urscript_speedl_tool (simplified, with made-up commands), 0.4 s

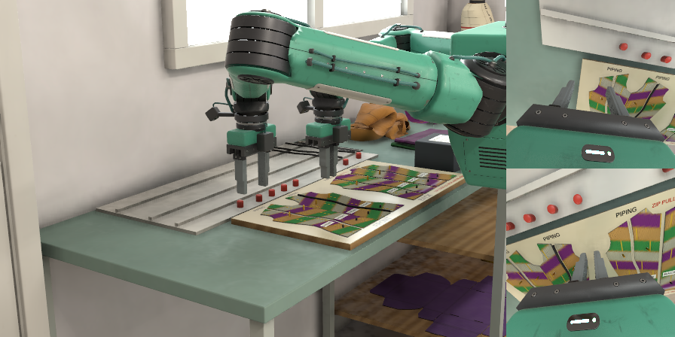R 165 473 1757, 0 100 -1, 70 0 72, 14. L -12 443 1564, -1 100 0, 61 0 80, 62. Base. Camera 532, -1 25 97, 100 2 0

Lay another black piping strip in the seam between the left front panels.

right: speedl(in_tool([0.185, 0.155, 0.000, 0.00, 0.01, -0.27]), a=5)
right: rq_move(222)
left: speedl(in_tool([0.000, 0.001, 0.000, 0.00, 0.00, 0.00]), a=5)
left: rq_move(111)
set_base([0.000, 0.000, 0.000])
